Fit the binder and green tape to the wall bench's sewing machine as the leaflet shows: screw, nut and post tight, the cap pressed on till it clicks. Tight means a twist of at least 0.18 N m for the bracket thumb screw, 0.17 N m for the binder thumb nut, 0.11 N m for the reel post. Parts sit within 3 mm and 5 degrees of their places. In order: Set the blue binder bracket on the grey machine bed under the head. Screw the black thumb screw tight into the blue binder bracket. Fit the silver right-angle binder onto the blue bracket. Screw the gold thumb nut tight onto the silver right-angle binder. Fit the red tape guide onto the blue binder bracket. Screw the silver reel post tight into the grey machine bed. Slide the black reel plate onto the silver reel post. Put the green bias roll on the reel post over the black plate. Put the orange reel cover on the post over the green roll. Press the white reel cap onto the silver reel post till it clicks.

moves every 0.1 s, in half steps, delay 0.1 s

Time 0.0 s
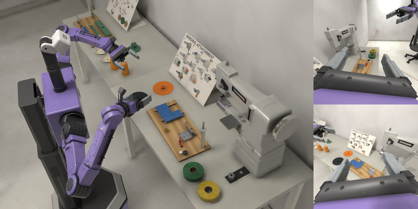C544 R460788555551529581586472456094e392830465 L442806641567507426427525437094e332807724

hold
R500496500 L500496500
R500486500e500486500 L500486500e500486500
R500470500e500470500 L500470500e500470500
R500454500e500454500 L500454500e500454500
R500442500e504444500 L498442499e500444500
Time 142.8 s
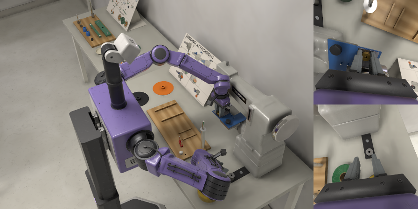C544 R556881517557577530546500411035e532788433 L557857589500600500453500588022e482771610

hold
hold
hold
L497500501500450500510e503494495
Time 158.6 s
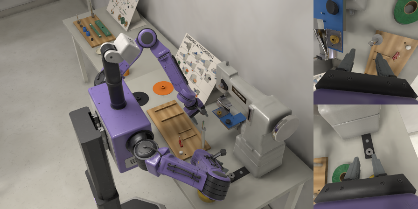C544 R556880517557577530546500411035e532788433 L531859581538591513422540452058e469746612

L441556486464424459500
L443556485460426457500
L444556483458428457500
L446556484456430458500
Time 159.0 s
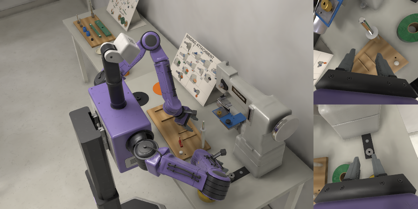C544 R556880517557577530546500411035e532788433 L521869579552584515460539417058e471755617

L446554484456436458500
L449552485457442460500
L456546486460452464500
L464538488465460471500
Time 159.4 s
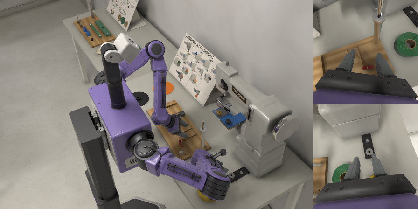C544 R556880517557577530546500411035e532788433 L512878576565574517501521402058e475772622

L471530491472468476500
L477524494477476483500
L485516495484484488500
hold
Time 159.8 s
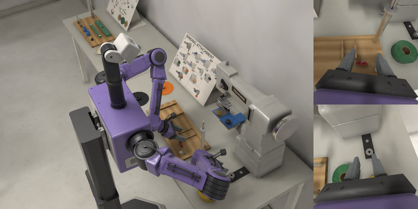C544 R556880517557577530546500411035e532788433 L507883575571568517521503402058e477784623

hold
hold
hold
L498502504502492501500
L497506507502484501500
